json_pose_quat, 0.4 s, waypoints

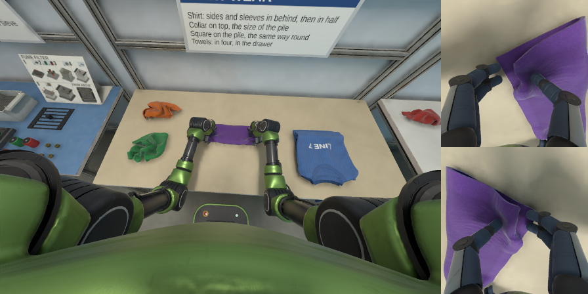R 581 -179 826, 0 1 -100, -87 -50 0, 40, tips 0 -29 145, 12 28 147, -12 28 146. L 577 94 826, -1 0 -100, 86 -50 -1, 49, tips 0 36 145, 12 -31 146, -12 -28 146. Base. Head 3 63. Camera 97 3 1645, 45 2 -89, 5 -100 0
{"right": {"position": [0.581, -0.179, 0.826], "rotation": [0.003, -0.865, 0.501, 0.001], "gripper": 0.040, "thumb": [0.000, -0.029, 0.145], "index": [0.012, 0.028, 0.147], "middle": [-0.012, 0.028, 0.146]}, "left": {"position": [0.577, 0.094, 0.826], "rotation": [0.001, -0.867, -0.498, 0.003], "gripper": 0.049, "thumb": [0.000, 0.036, 0.145], "index": [0.012, -0.031, 0.146], "middle": [-0.012, -0.028, 0.146]}, "base": [0.000, 0.000, 0.000], "head": [0.051, 1.099]}

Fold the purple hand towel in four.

{"right": {"position": [0.578, -0.182, 0.826], "gripper": 0.038, "thumb": [0.000, -0.028, 0.145], "index": [0.012, 0.027, 0.146], "middle": [-0.012, 0.027, 0.146]}, "left": {"position": [0.572, 0.097, 0.826], "gripper": 0.042, "thumb": [0.000, 0.031, 0.146], "index": [0.012, -0.027, 0.146], "middle": [-0.012, -0.027, 0.146]}}
